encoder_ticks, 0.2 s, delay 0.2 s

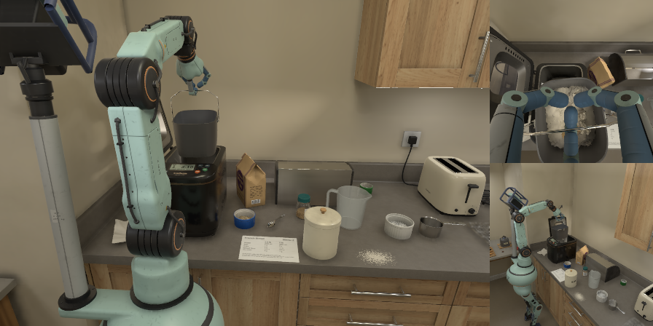R joints 3 -15 88 2 61 117, 454 -14 552, 66 -1 -75, -37 -87 -32, 10, tips 0 -13 132, 11 6 133, -12 6 133. Torso joints 313. Base. Camera -643 -277 699, 93 7 -37, 8 -100 -1
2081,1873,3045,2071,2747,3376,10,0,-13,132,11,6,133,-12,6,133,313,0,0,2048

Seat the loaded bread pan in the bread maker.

2081,1876,3032,2070,2765,3376,0,0,-13,132,11,6,133,-2,1,126,313,0,0,2048
